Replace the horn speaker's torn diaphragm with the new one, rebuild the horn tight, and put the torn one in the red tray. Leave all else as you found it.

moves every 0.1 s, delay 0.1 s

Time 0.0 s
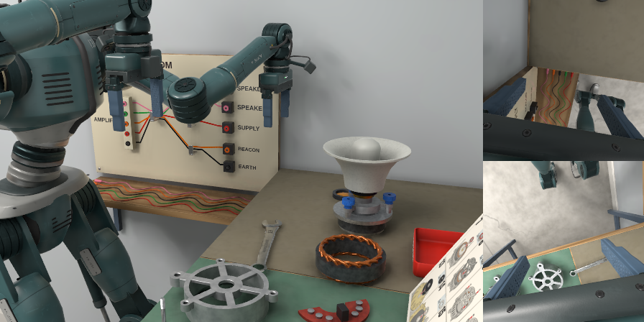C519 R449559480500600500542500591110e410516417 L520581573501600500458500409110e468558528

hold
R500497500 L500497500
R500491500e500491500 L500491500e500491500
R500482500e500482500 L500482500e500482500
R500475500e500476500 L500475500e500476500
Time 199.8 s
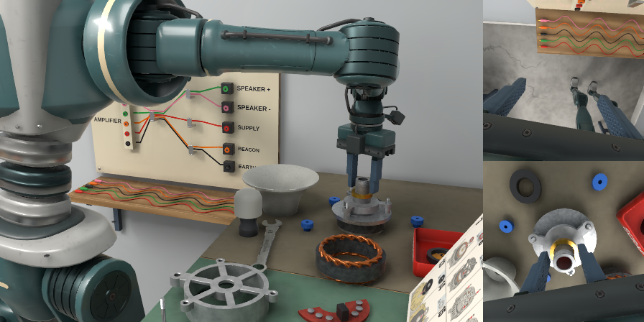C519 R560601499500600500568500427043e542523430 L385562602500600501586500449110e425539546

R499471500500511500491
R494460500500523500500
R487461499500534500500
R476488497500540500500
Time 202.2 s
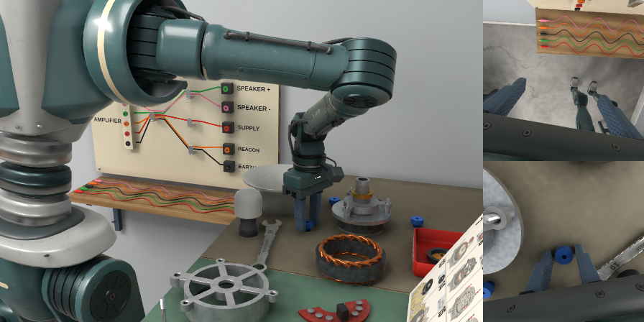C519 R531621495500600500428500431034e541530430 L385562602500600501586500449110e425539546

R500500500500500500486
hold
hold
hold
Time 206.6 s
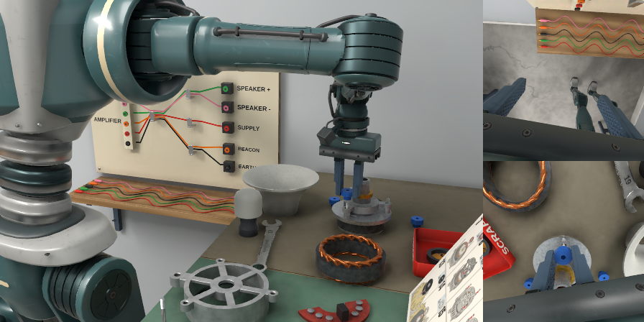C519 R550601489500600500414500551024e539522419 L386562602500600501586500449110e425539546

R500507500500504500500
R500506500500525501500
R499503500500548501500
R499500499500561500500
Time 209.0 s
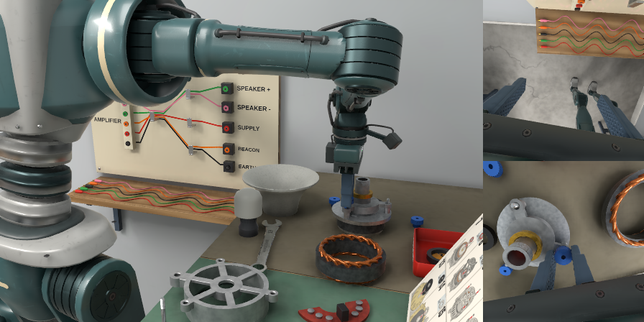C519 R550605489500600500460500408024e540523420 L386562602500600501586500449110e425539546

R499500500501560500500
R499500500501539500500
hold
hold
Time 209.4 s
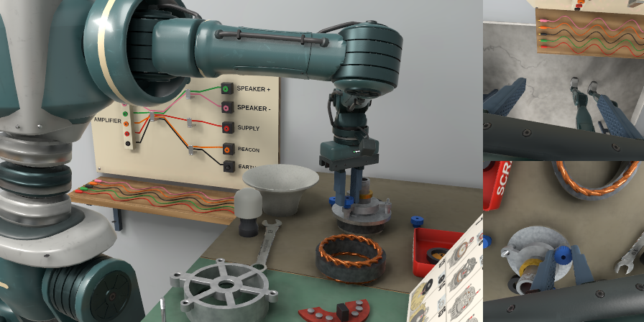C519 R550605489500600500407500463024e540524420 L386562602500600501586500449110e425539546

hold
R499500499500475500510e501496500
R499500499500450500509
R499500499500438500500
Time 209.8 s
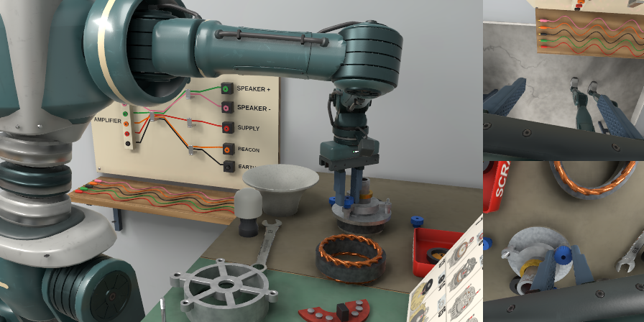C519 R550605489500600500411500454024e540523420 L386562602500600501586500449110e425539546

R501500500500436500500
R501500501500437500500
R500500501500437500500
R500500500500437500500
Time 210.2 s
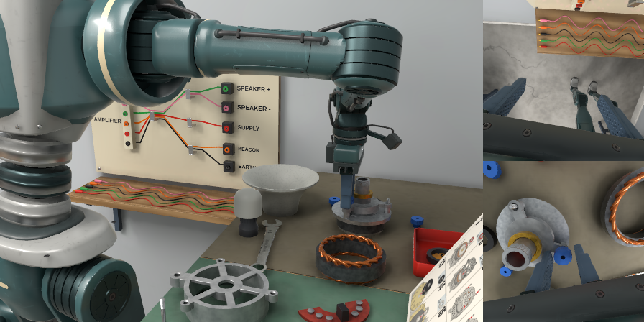C519 R550605489500600500480500402033e540523420 L386562602500600501586500449110e425540546

R500500500500437500500e501497501
R500500500500437499500
R500499501500437499500
R500500499500436500500
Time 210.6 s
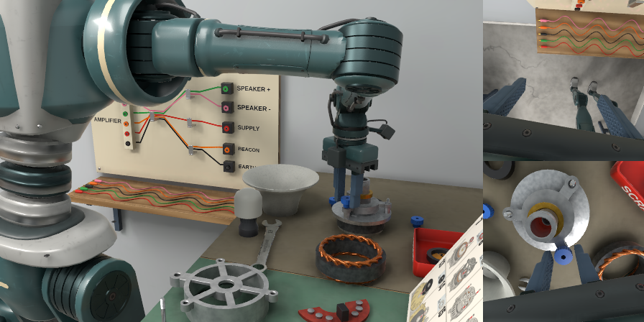C519 R550605489500600500564500423033e540523420 L386562602500600501586500449110e425539546

R501500500500437500500
R500500500500438500500
R500500500500437500500
R500500500499437500500e501498501
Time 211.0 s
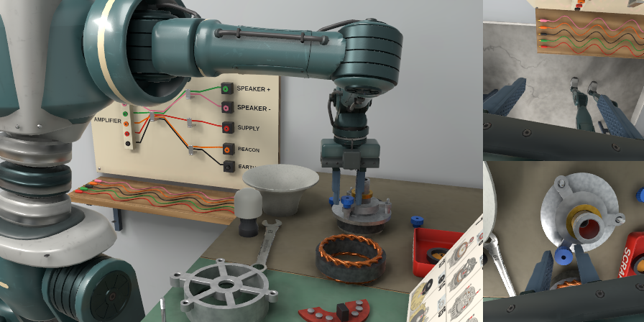C519 R550605489500600500600500502033e540523419 L386562602500600501586500449110e425539546

R500500500500436500500
R500500501500437500500
R500500499500437500500
R500499500500437499500
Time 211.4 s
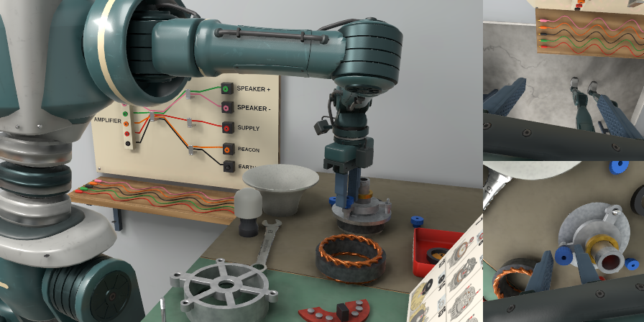C519 R550605489500600500560500580033e540523420 L386562602500600501586500449110e425539546

R500500500500437499500e501497500
R500500500499437500500
R500500500499437500500
R500500500499437500500
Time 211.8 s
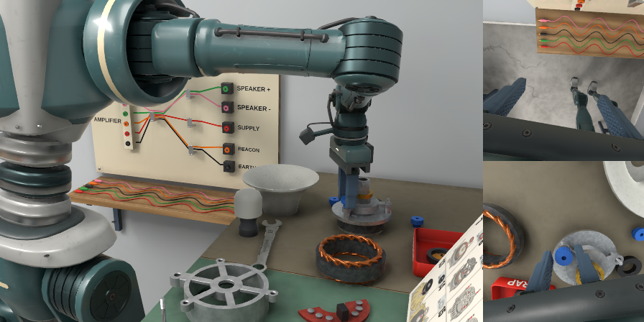C519 R550605489500600500475500597033e540522420 L386562602500600501586500449110e425539546

R500500500500444500487
R500500500500487500500
R500500500500533500500
R500500500500558500500e501498501
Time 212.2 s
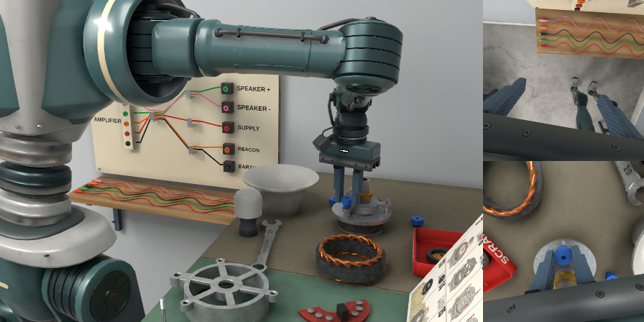C519 R550605489500600500422500563025e540523420 L386562602500600501586500449110e425539546

R500500500501563500500
R500500500501564500494
R500500500501564500500
R500500500501564500500
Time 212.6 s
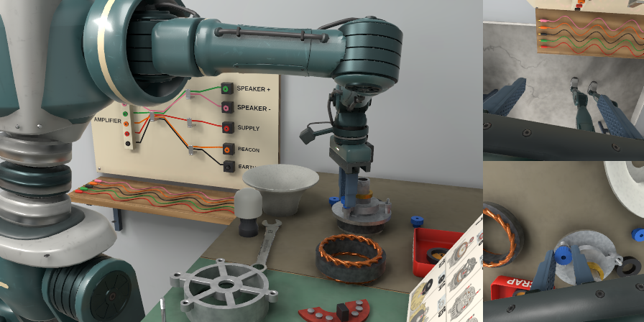C519 R550605489500600500496500600025e540523420 L385562602500600501586500449110e425539546

R500500500501563500500
R500500500501563500500e501498501
R500500500501563500500
R500500500501563500500
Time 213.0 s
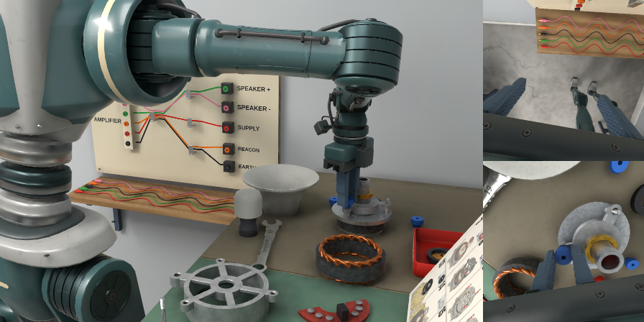C519 R550605489500600500577500564024e540523420 L386562602500600501586500449110e425539546

R499500499501563500500
R499500499501562500500
R499500499500563500500
R499500499500563500500
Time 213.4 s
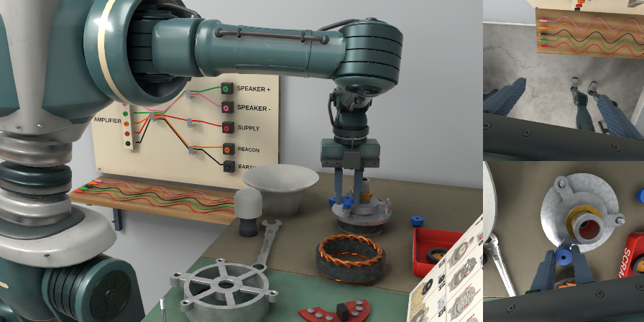C519 R550605489500600500598500481024e540523419 L386562602500600501586500449110e425539546

R499500499500564500500e501498501
R499500499500563501500
R499500500500562501500
R499500500501563500500
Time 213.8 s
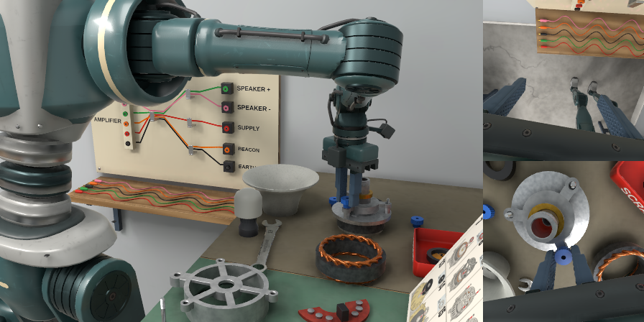C519 R550605489500600500546500411024e540523420 L386562602500600501586500449110e425539546

R499500500501563500500
R499500500501563501500
R499500500501563501500
R499501500501563500500e501497500
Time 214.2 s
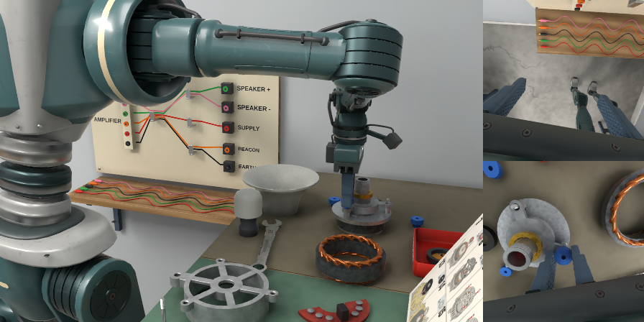C519 R550605489500600500459500409024e540524419 L386562602500600501586500449110e425539546

R499501500500559500500
R499500500500539500500
R499500500501515500500
hold
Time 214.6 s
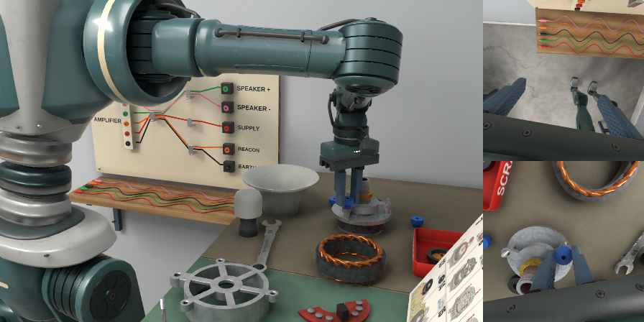C519 R550605489500600500407500463024e540523420 L386562602500600501586500449110e425539546

hold
R499500500500475500510
R499500500500449500509
R500500500500437500500
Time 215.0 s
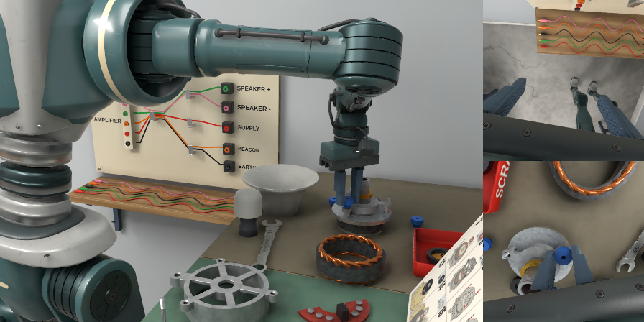C519 R550605489500600500411500455027e540523419 L386562602500600501586500449110e425539546

R500500500500437500500
R500500500500437499500
R500500500500437499500
R501500500500437500500e501498501
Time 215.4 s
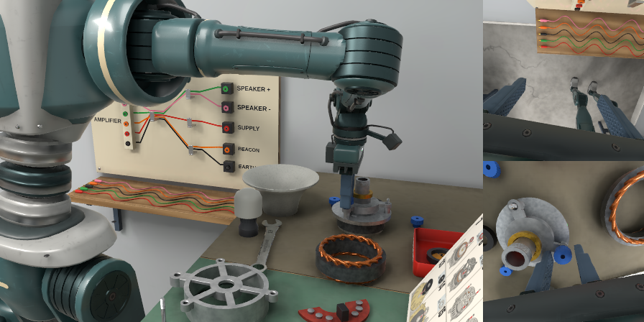C519 R550605489500600500479500402033e539523419 L386562602500600501586500449110e425539546

R501500500500438500500
R500500501500437499500
R499500500500437499500
R500500500499436500500
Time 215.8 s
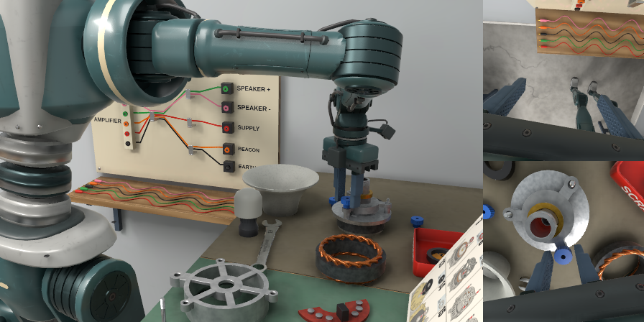C519 R550605489500600500564500423033e540523419 L386562602500600501586500449110e425540546

R500500500499436500500e501498502
R500500500500438500500
R500500500500437500500
R500500500500437500500
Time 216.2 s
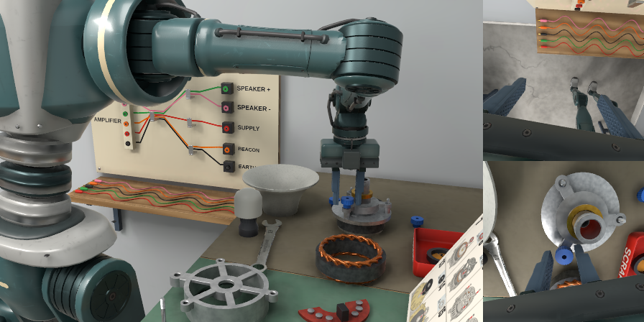C519 R550605489500600500600500503033e540523420 L386562602500600501586500449110e425539546

R500500500500437500500
R500500500500437500500
R500500500500438500500e501498501
R501500500500437500500
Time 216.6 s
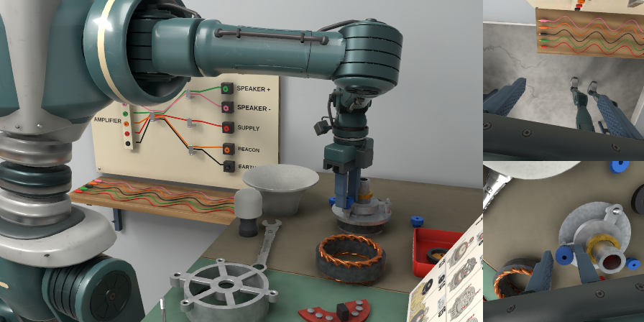C519 R550605489500600500561500579033e540523419 L386562602500600501586500449110e425539546

R501500500500436499500
R500500500499436499500
R499500500499437500500
R500500500500437500500e501498501
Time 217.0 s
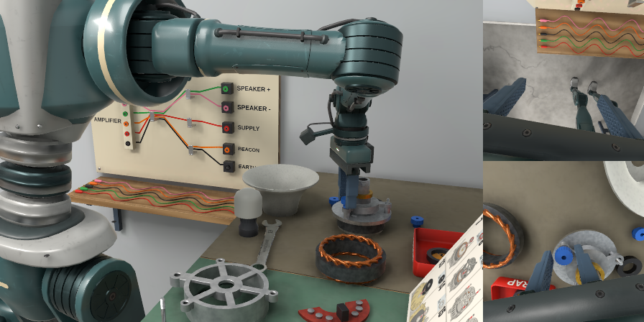C519 R550605489500600500475500597033e540523420 L386562602500600501586500449110e425539546

R500500500500445500487
R500500500500487500500
R500500500500532500500
R499501500500558500500
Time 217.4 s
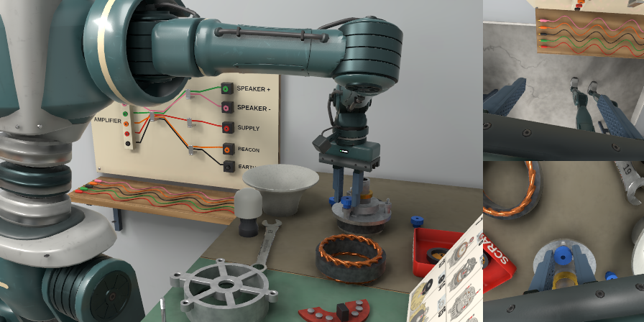C519 R550605489500600500423500564025e540522420 L386562602500600501586500449110e425539546

R500501500500563500500
R500501500500563501494
R500501500501563501500e501498501
R500501500501563500500
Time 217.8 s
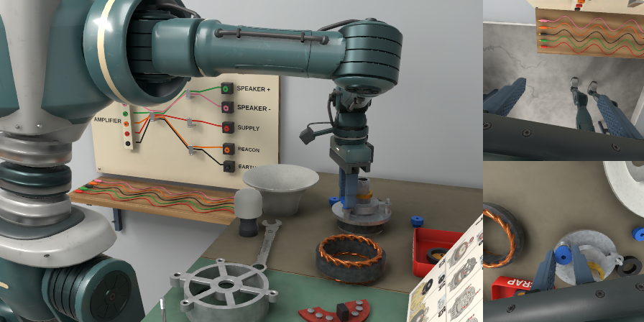C519 R550605489500600500497500600025e540523420 L385562602500600501586500449110e425539546

R500501500501563500500
R500501500501563500500
R500501500501563500500
R500501500500563500500
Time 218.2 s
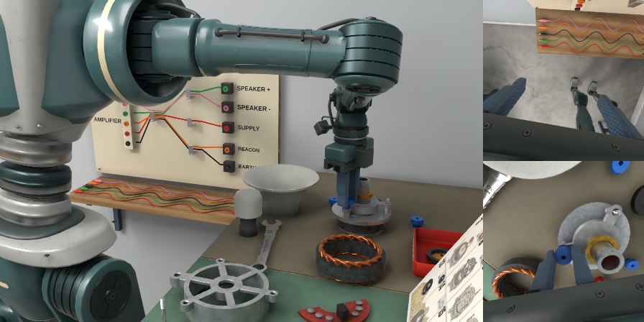C519 R550605489500600500576500565025e540523420 L385562602500600501586500449110e425539546

R499501500500563500500
R499501500500563500500e501497500
R499501499500563500500
R499501499501564500500
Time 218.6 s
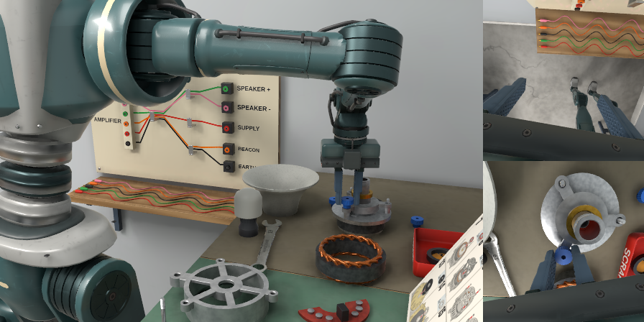C519 R550605489500600500598500481024e540523420 L386562602500600501586500449110e425539546

R499501500501563500500
R499501500500563500500
R499501500500563501500
R499501500501563501500
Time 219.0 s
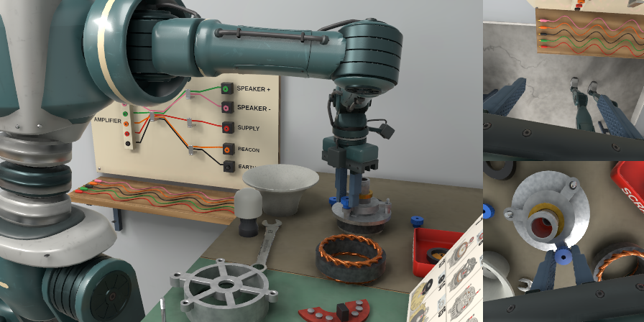C519 R550605489500600500546500411024e540523420 L386562602500600501586500449110e425539546

R499501500501563501500e501497500
R499501500501563500500
R499501500501563500500
R499501500501564500500
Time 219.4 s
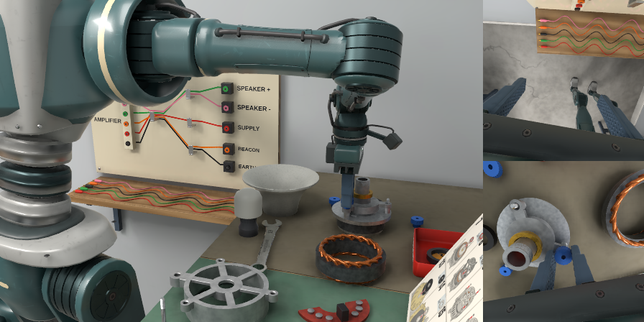C519 R550605489500600500460500408025e540523420 L386562602500600501586500449110e425539546

R499501500501560500500
R499501500501538500500
R499501500500516500500
hold
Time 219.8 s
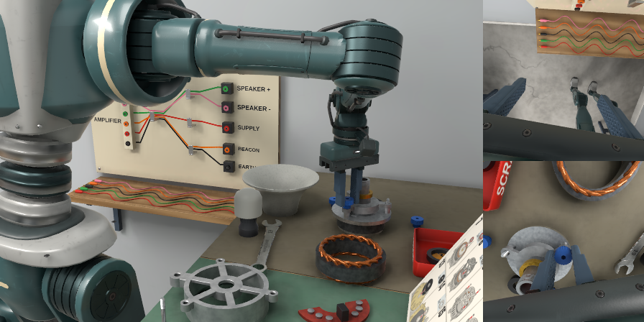C519 R550605489500600500407500463025e540523420 L386562602500600501586500449110e425539546

hold
R500500500500500500500
hold
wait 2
R499500500500475500510
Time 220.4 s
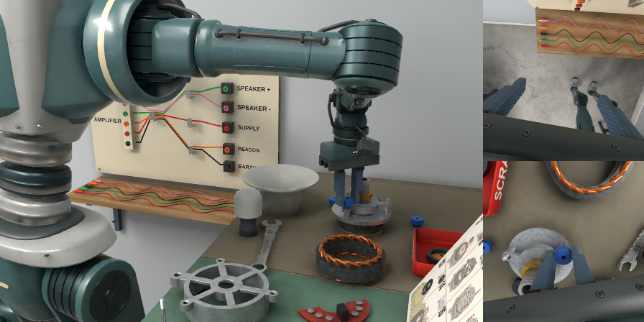C519 R550605489500600500406500466024e540523420 L385562602500600501586500449110e425539546

R499501500500451500508
R500501500500439500500
R500500500500438500500
R500500500500437500500
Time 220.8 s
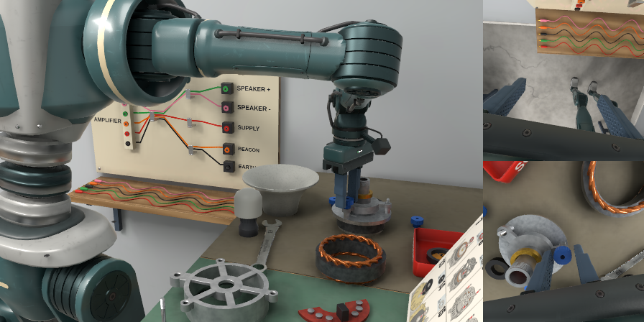C519 R550605489500600500437500422032e540524419 L385562602500600501586500449110e425539546

R500500500500438500500
R500500500500437500500e501497501
R500500500500437499500
R500499501500436499500
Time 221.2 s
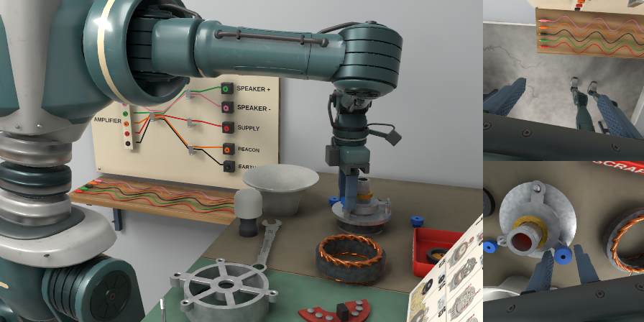C519 R550605489499600500522500402032e539524419 L386562602500600501586500449110e425539546

R500500500499437500500
R501500500500437500500
R500500500500437500500
R500500499500436500500
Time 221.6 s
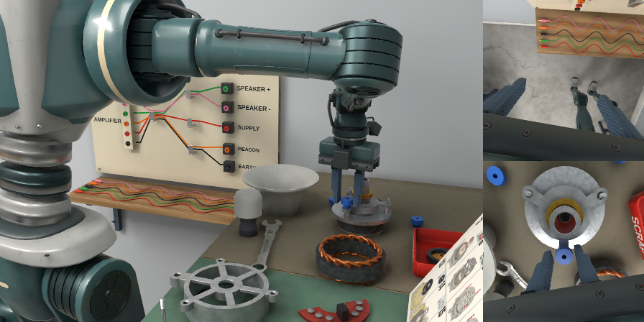C519 R550605489500600500590500456032e540524420 L385562602500600501586500449110e425539546

R500500500500436500500e501497501
R500500500500437500500
R500500501500437499500
R500500500500437499500
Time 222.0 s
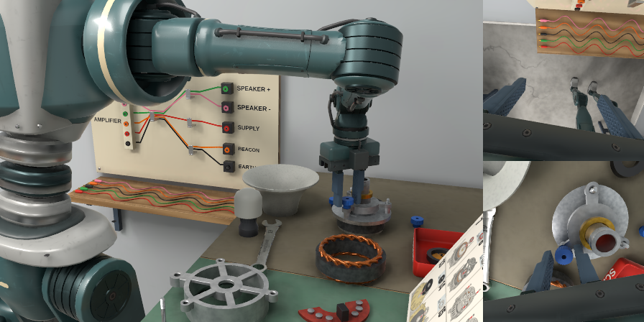C519 R550605489500600500590500544032e540523420 L386562602500600501586500449110e425539546

R500500500500437500500
R500500500499438500500
R500500500499437500500
R500500500500437500500e501498501
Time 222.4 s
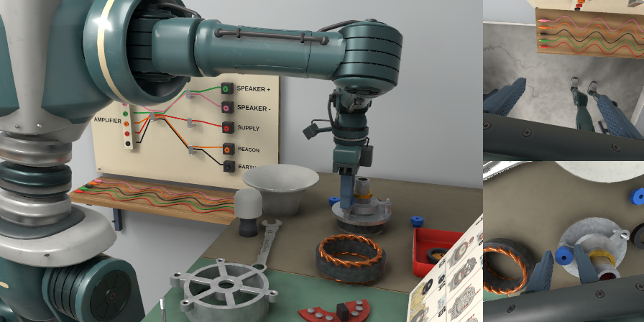C519 R550605489500600500522500597032e540523420 L386562602500600501586500449110e425539546

R500500500500437500500
R500500500500437500500
R500500500499442500488
R500500500500482500500
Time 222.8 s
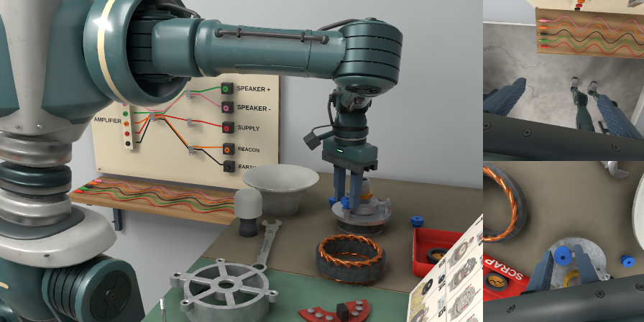C519 R550605489500600500437500578032e540523420 L386562602500600501586500449110e425539546

R500500500500528500500
R500500500501556500500
R500500500500563500500e501498501
R500500500500564500494
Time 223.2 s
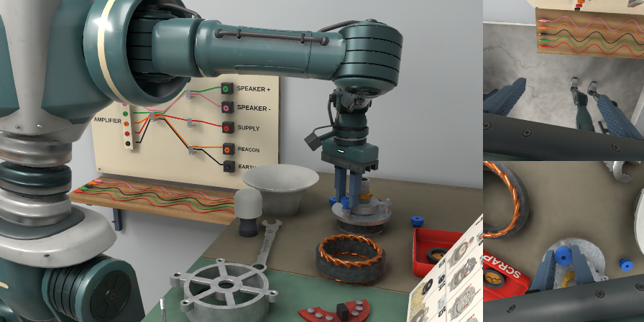C519 R550605489500600500451500587025e540523419 L386562602500600501586500449110e425539546

R500500500500563500500
R500500500501563500500
R500500500501564500500
R500500500501563500500
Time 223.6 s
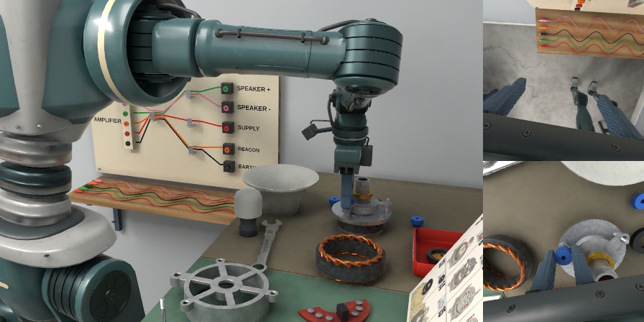C519 R550605489500600500538500592025e540523420 L386562602500600501586500449110e425539546

R500500500500563500500e501498501
R500500499500564500500
R500500499500564500500
R500500499500563500500
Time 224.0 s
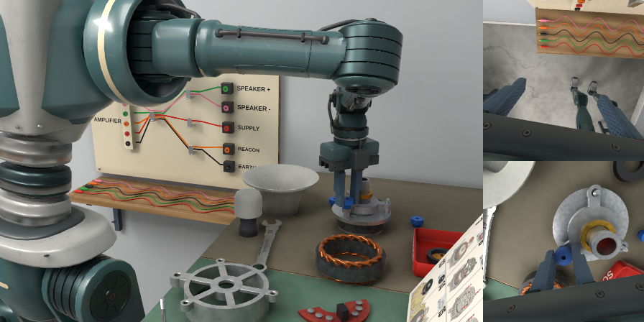C519 R550605489500600500596500527025e540523420 L386562602500600501586500449110e425540546

R499500499500564500500
R499500499500564500500
R499500499500563500500e500499499
R499500499501564500500
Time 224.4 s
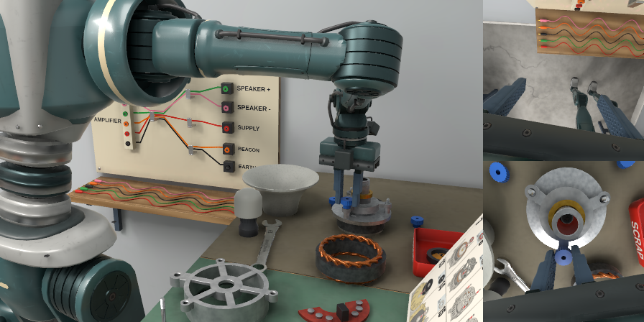C519 R550605489500600500581500442025e540524420 L386562602500600501586500449110e425540546

R499500499501563500500
R499500500501563501500
R498500500500563501500
R498500500500564501500e501498501
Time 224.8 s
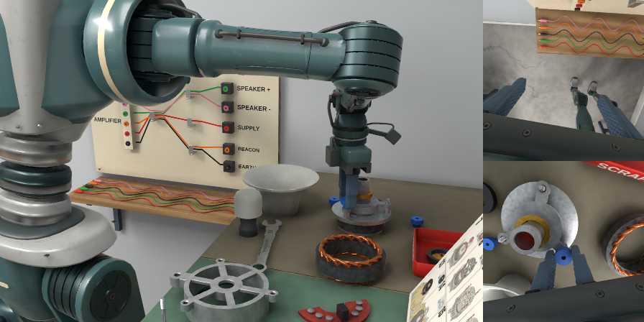C519 R550605489501600500506500400025e539524419 L386562602500600501586500449110e425539546

R498500500501563501500
R499500500501564500500
R499500500501560500500
R499500500500541500500
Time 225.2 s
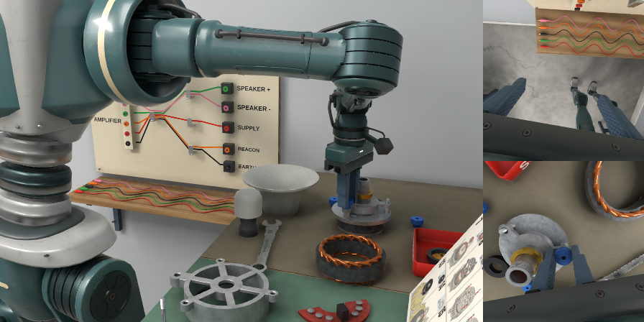C519 R550605489500600500425500434025e540524419 L386562602500600501586500449110e425539546

R499500501500517500500
hold
hold
R499500501500474500510
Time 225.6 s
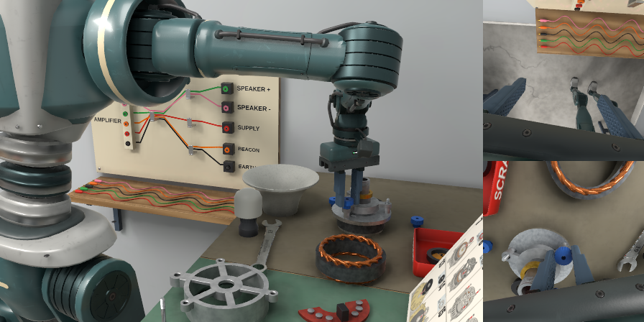C519 R550605489500600500406500466025e540524419 L386562602500600501586500449110e425539546

R499500501500449500508
R500500500500438500500e501497501
R500500499500437500500
R501500500500437500500
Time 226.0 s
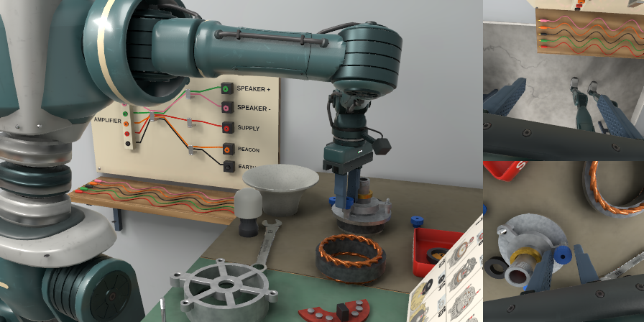C519 R550605489500600500439500421033e540524420 L385562602500600501586500449110e425539546

R500500500500437500500
R500500501500437499500
R500500500500437499500
R500500499500436500500
